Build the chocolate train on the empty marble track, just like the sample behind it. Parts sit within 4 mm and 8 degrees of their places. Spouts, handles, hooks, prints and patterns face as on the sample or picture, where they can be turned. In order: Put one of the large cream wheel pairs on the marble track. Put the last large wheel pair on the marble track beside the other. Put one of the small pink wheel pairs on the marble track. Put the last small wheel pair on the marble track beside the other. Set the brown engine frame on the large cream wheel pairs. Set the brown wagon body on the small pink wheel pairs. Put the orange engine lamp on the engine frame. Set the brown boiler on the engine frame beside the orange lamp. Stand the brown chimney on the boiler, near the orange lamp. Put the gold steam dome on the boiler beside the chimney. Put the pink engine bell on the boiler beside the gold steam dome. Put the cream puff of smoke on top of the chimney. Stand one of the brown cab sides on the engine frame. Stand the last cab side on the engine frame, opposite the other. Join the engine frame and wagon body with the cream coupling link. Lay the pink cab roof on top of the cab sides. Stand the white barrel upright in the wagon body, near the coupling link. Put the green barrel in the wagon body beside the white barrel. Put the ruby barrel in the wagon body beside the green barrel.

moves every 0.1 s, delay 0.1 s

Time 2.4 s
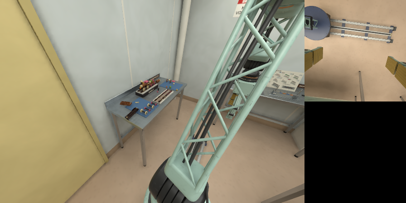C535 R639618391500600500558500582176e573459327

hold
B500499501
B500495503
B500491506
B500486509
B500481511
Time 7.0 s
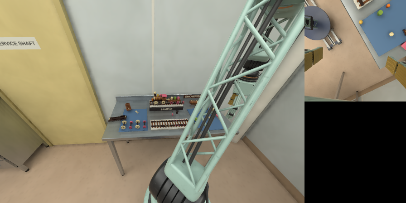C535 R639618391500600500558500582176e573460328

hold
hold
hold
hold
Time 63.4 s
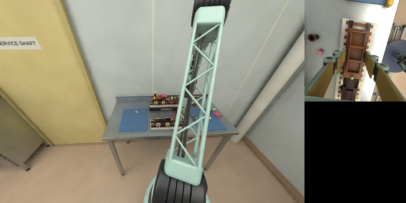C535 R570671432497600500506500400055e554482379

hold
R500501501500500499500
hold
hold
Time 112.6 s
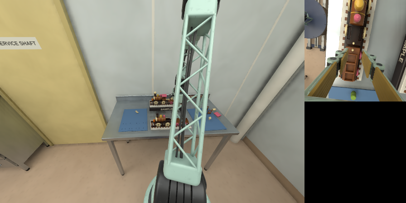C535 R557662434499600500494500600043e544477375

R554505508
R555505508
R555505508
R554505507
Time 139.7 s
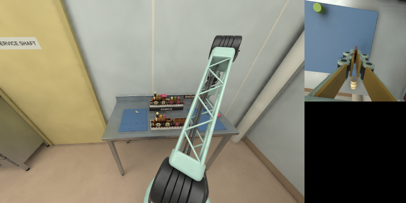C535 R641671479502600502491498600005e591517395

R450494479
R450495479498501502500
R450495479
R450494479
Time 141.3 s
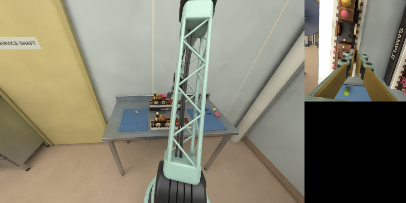C535 R553661441502600501494499600005e539478377

R472505489
R483507494
R492507497
hold
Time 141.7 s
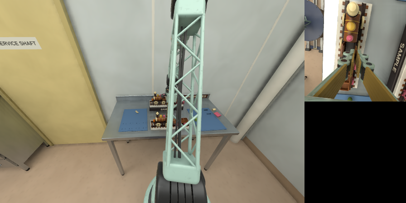C535 R539663436501600501494500600005e532476376

R500501501
hold
hold
R500504500
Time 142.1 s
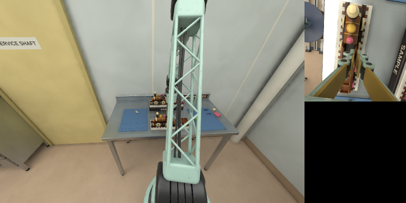C535 R539664436500600500494500600005e532477377

R500508500
R500509500
R500508500
R500507500
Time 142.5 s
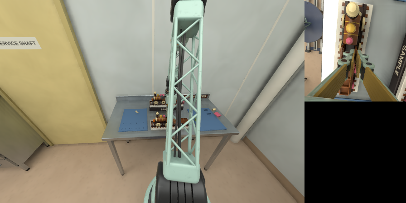C535 R539666436500600500494500600005e532479379

R500506500
hold
hold
hold
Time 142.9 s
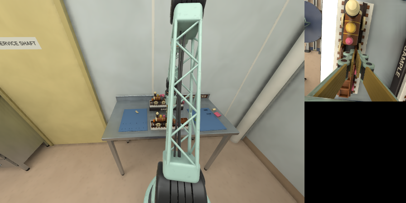C535 R539669436500600500494500600005e533480380

R500500501500500500512
hold
R500500500
hold
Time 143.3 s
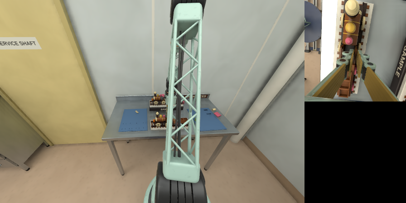C535 R539669436500600500494500600016e533480380

hold
hold
hold
hold
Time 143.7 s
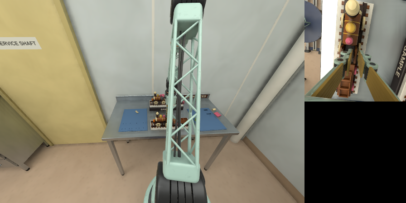C535 R539669436500600500494500600018e533480380

hold
hold
R500494500
R499485501
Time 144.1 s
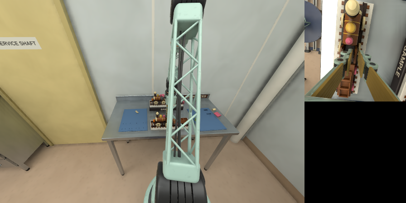C535 R539668436500600500494500600018e533480380

R495473502500502500500
R489466505500504500500
R479467510499506500500
R468475516499510500500
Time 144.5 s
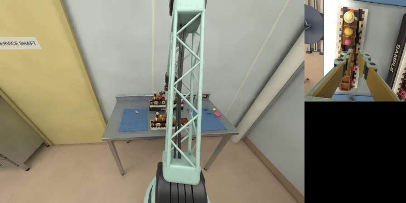C535 R535656438500600501498499600018e530474373

R459490521499512500500
R455503522500514500500
R453512524500514501500
R453517524500514501500
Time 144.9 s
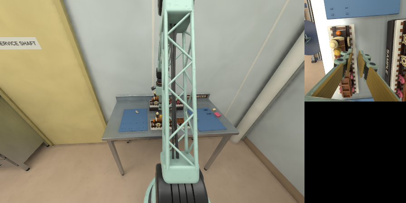C535 R518653446501600500518500598018e520474373

R455519523501514501500
R455520523501514502500
R454520522501514502500
R455520523501513501500
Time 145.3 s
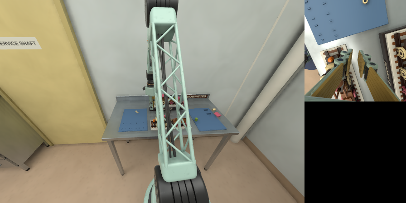C535 R498660457501600499539501592018e508483383

R454519523502513501500
R454519523502514502500
R455520522502514502500
R456522523502514502500
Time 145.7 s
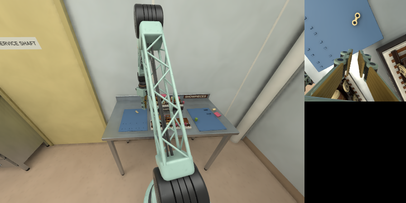C535 R478668467501600499557500582018e495493392

R457522522502513501500
R461522520502511501500
R469520515501509502500
R477518511501507502500
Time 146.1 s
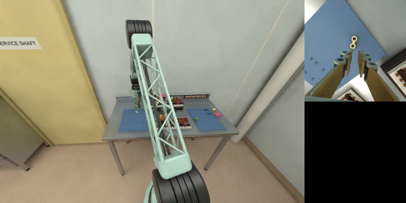C535 R460678475502600499571500570018e484505400

R487513507502504502500
R494509503502502501500
R499504501
hold
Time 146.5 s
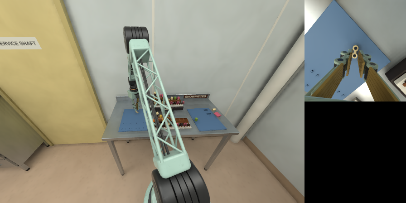C535 R455682478501600499575500566018e479511403

hold
hold
R500500500500500501519
R500500500
